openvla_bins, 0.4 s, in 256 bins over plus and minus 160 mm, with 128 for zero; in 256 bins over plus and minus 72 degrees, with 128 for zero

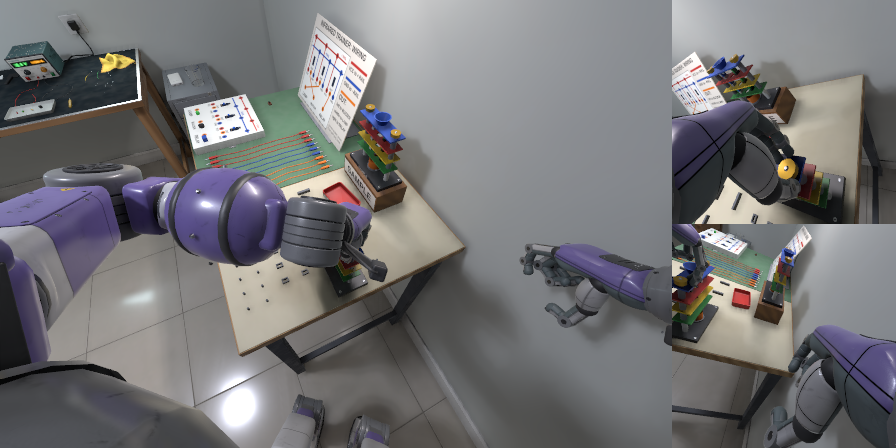R 320 108 416, -17 59 79, -16 -81 57, 30, tips 16 16 107, 16 78 108, 6 44 74, -10 40 66. L 32 47 501, 0 57 82, -42 74 -52, 27, tips 15 -26 124, 24 -68 126, 7 -67 126, -10 -40 66. Base. Camera 604, 0 -58 -82

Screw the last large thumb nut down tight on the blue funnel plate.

128 128 128 128 128 128 80 128 128 128 128 128 128 128 128 128 128 128 128 128 128 129 127 133 135 40 128 124 128 128 134 128 128 133 128 128 128 128 128 128 128
